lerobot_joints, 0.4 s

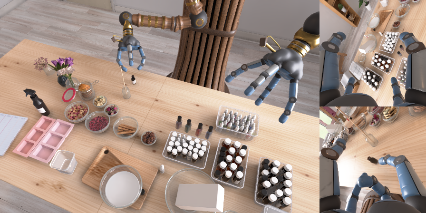R joints 82 -31 -21 128 46 -99 94, 448 -302 68, 71 41 -57, -49 -28 -82, 65, tips 0 -110 179, 37 0 179, 0 -26 113, -37 0 179. L joints 83 75 -92 126 -116 49 -73, 692 306 347, 65 -39 -65, -51 -86 1, 195, tips 0 110 179, 110 0 179, 0 -110 179, -110 0 179. Torso joints 394. Camera 1246 182 921, -56 -22 -80, -36 93 -1
{"right_j1.pos": 82.3, "right_j2.pos": -30.9, "right_j3.pos": -20.7, "right_j4.pos": 127.8, "right_j5.pos": 45.6, "right_j6.pos": -99.4, "right_j7.pos": 93.8, "right_grip.pos": 33, "right_thumb_x.pos": 0.0, "right_thumb_y.pos": -109.9, "right_thumb_z.pos": 178.8, "right_index_x.pos": 37.3, "right_index_y.pos": 0.0, "right_index_z.pos": 178.9, "right_middle_x.pos": 0.0, "right_middle_y.pos": -25.5, "right_middle_z.pos": 113.2, "right_ring_x.pos": -37.4, "right_ring_y.pos": 0.0, "right_ring_z.pos": 178.9, "left_j1.pos": 82.7, "left_j2.pos": 74.7, "left_j3.pos": -92.4, "left_j4.pos": 126.0, "left_j5.pos": -115.8, "left_j6.pos": 48.7, "left_j7.pos": -73.4, "left_grip.pos": 100, "left_thumb_x.pos": 0.0, "left_thumb_y.pos": 109.8, "left_thumb_z.pos": 178.8, "left_index_x.pos": 109.9, "left_index_y.pos": 0.0, "left_index_z.pos": 178.8, "left_middle_x.pos": 0.0, "left_middle_y.pos": -109.9, "left_middle_z.pos": 178.8, "left_ring_x.pos": -109.9, "left_ring_y.pos": 0.0, "left_ring_z.pos": 178.8, "t1.pos": 394.4}

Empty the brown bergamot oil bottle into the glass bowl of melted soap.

{"right_j1.pos": 82.1, "right_j2.pos": -31.0, "right_j3.pos": -20.7, "right_j4.pos": 127.3, "right_j5.pos": 45.2, "right_j6.pos": -98.7, "right_j7.pos": 93.2, "right_grip.pos": 33, "right_thumb_x.pos": 0.0, "right_thumb_y.pos": -109.6, "right_thumb_z.pos": 178.9, "right_index_x.pos": 37.5, "right_index_y.pos": 0.0, "right_index_z.pos": 178.9, "right_middle_x.pos": 0.0, "right_middle_y.pos": -25.7, "right_middle_z.pos": 113.7, "right_ring_x.pos": -37.5, "right_ring_y.pos": 0.0, "right_ring_z.pos": 178.9, "left_j1.pos": 82.7, "left_j2.pos": 74.7, "left_j3.pos": -92.4, "left_j4.pos": 126.0, "left_j5.pos": -115.8, "left_j6.pos": 48.7, "left_j7.pos": -73.4, "left_grip.pos": 100, "left_thumb_x.pos": 0.0, "left_thumb_y.pos": 109.8, "left_thumb_z.pos": 178.8, "left_index_x.pos": 109.9, "left_index_y.pos": 0.0, "left_index_z.pos": 178.8, "left_middle_x.pos": 0.0, "left_middle_y.pos": -109.9, "left_middle_z.pos": 178.8, "left_ring_x.pos": -109.9, "left_ring_y.pos": 0.0, "left_ring_z.pos": 178.8, "t1.pos": 394.4}
